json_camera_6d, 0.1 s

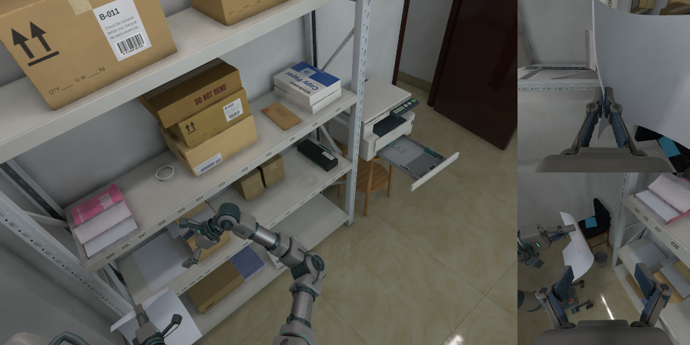R -246 262 1075, -70 59 40, -18 -70 70, 96. L -389 449 1063, -54 -44 72, 24 73 63, 2. Base. Camera 1581, -16 -68 -72
{"right": {"position": [-0.246, 0.262, 1.075], "rotation": [-0.688, -0.416, -0.595, -0.181, -0.696, 0.695], "gripper": 0.096}, "left": {"position": [-0.389, 0.449, 1.063], "rotation": [0.804, -0.518, 0.292, 0.242, 0.734, 0.635], "gripper": 0.002}, "base": [0.000, 0.000, 0.000]}

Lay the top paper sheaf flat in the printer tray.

{"right": {"position": [-0.250, 0.261, 1.080], "rotation": [-0.690, -0.417, -0.592, -0.181, -0.693, 0.698], "gripper": 0.096}, "left": {"position": [-0.393, 0.448, 1.068], "rotation": [0.804, -0.517, 0.292, 0.243, 0.735, 0.633], "gripper": 0.000}, "base": [0.000, -0.003, -0.001]}
